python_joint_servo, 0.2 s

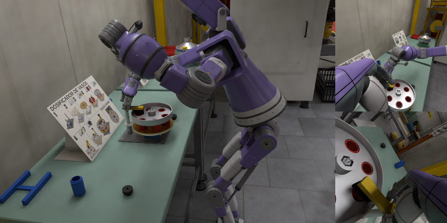R joints 85 14 -63 96 59 -66 -33, 505 123 159, 39 5 -92, -10 100 1, 19, tips 15 26 124, 24 61 126, 6 60 125, -11 43 55. L joints 88 86 -29 96 139 -100 -4, 332 329 422, -41 -41 -82, -71 71 0, 55, tips 15 -12 124, 23 -82 126, 6 -82 125, -10 -41 66. Torso joints 439. Base. Camera -14 1273 713, 24 -87 -43, -97 -23 -8
right.servo_j([1.478, 0.238, -1.098, 1.681, 1.038, -1.159, -0.576])
right.gripper.move(0.019)
right.move_thumb(0.015, 0.026, 0.124)
right.move_index(0.024, 0.061, 0.126)
right.move_middle(0.006, 0.060, 0.125)
right.move_ring(-0.011, 0.043, 0.055)
left.servo_j([1.543, 1.499, -0.511, 1.678, 2.430, -1.747, -0.068])
left.gripper.move(0.055)
left.move_thumb(0.015, -0.012, 0.124)
left.move_index(0.023, -0.082, 0.126)
left.move_middle(0.006, -0.082, 0.125)
left.move_ring(-0.010, -0.041, 0.066)
torso.move(0.439)
base.move(0.000, 0.000, 0.000)

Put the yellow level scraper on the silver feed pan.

right.servo_j([1.480, 0.237, -1.096, 1.681, 1.040, -1.162, -0.575])
right.gripper.move(0.021)
right.move_thumb(0.015, 0.025, 0.124)
right.move_index(0.025, 0.063, 0.126)
right.move_middle(0.006, 0.062, 0.125)
left.servo_j([1.543, 1.498, -0.511, 1.678, 2.430, -1.748, -0.067])
left.move_middle(0.006, -0.081, 0.125)
